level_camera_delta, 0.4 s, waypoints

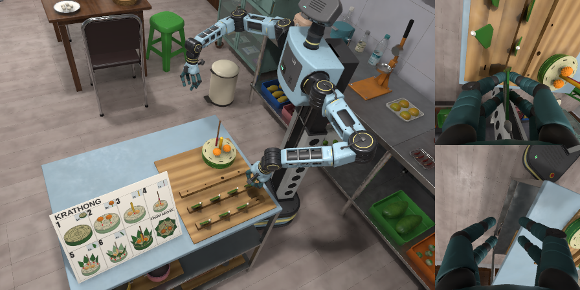R -25 1123 1396, -1 98 -17, 73 -11 -68, 36, tips 19 -26 131, 19 26 131, -19 26 131, -19 -26 131. L 279 1111 791, -11 96 25, -69 -25 68, 0, tips 19 7 131, 19 -9 131, -19 -7 130, -19 8 130. Base. Camera 2076, 8 75 66, 99 -11 0

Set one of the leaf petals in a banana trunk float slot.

R500500500500500500501t500500499i500501500m500500500r500501500 L447478626488435498499t500483491i500524486m500523486r500478487 B500500500
